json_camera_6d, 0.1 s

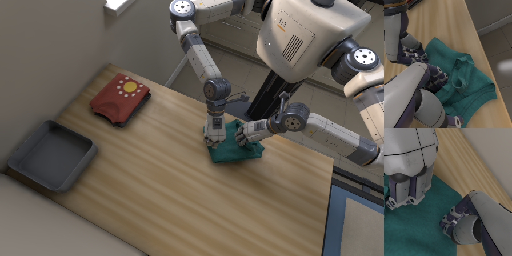R 94 51 804, -7 46 89, 7 89 -45, 0, tips 13 46 123, 21 51 126, 4 50 124, -12 47 122, -28 49 110. L 235 38 807, 10 48 87, 99 8 -15, 62, tips 15 -8 124, 21 -85 126, 4 -85 126, -12 -86 121, -27 -88 109. Base. Camera 1551, 7 -46 -89
{"right": {"position": [0.094, 0.051, 0.804], "rotation": [0.995, -0.030, 0.093, 0.069, 0.888, -0.454], "gripper": 0.000, "thumb": [0.013, 0.046, 0.123], "index": [0.021, 0.051, 0.126], "middle": [0.004, 0.050, 0.124], "ring": [-0.012, 0.047, 0.122], "little": [-0.028, 0.049, 0.110]}, "left": {"position": [0.235, 0.038, 0.807], "rotation": [0.143, -0.874, 0.464, 0.985, 0.079, -0.153], "gripper": 0.062, "thumb": [0.015, -0.008, 0.124], "index": [0.021, -0.085, 0.126], "middle": [0.004, -0.085, 0.126], "ring": [-0.012, -0.086, 0.121], "little": [-0.027, -0.088, 0.109]}, "base": [0.000, 0.000, 0.000]}

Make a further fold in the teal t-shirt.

{"right": {"position": [0.085, 0.053, 0.803], "rotation": [0.995, -0.029, 0.091, 0.067, 0.889, -0.454], "gripper": 0.000, "thumb": [0.017, 0.062, 0.116], "index": [0.020, 0.038, 0.120], "middle": [0.004, 0.047, 0.122], "ring": [-0.012, 0.047, 0.122], "little": [-0.028, 0.049, 0.110]}, "left": {"position": [0.234, 0.038, 0.807], "rotation": [0.143, -0.874, 0.464, 0.985, 0.079, -0.154], "gripper": 0.062, "thumb": [0.015, -0.008, 0.124], "index": [0.021, -0.086, 0.126], "middle": [0.004, -0.085, 0.126], "ring": [-0.013, -0.085, 0.122], "little": [-0.027, -0.088, 0.109]}, "base": [0.000, 0.000, 0.000]}
